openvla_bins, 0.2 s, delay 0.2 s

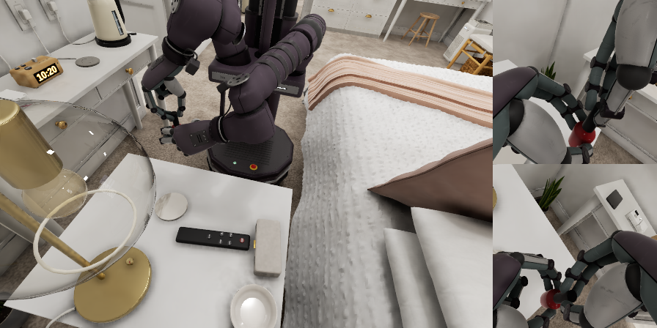R -188 -130 584, 5 57 82, -99 15 -4, 7, tips 12 30 139, 24 50 140, 6 54 140, -9 36 58, -23 35 52. L -190 -95 618, -54 -16 83, 80 -41 44, 23, tips 13 -21 139, 24 -59 141, 6 -58 141, -9 -36 58, -23 -36 51. Camera 1298, 8 -67 -74

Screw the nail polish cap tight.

128 128 127 128 128 128 25 126 121 129 128 132 129 128 133 129 128 128 128 128 128 128 128 128 128 128 128 128 17 128 128 128 128 128 128 128 129 128 128 128 128 128 128 128
